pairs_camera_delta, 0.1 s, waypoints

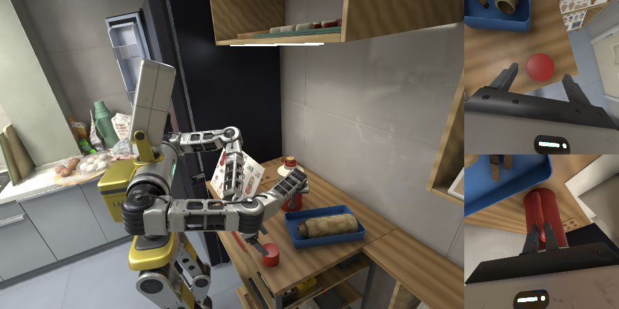R 271 173 1060, 15 41 90, -99 5 15, 14. L 122 328 890, 60 74 32, -11 47 -88, 90. Base. Camera 1630, -12 -88 -46

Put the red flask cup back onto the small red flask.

R: position x=-1 y=+0 z=+0 rotation rx=+0.1 ry=+0.0 rz=-0.3 grip=-13 | L: position x=+9 y=+21 z=+12 rotation rx=+0.1 ry=+0.0 rz=+0.0
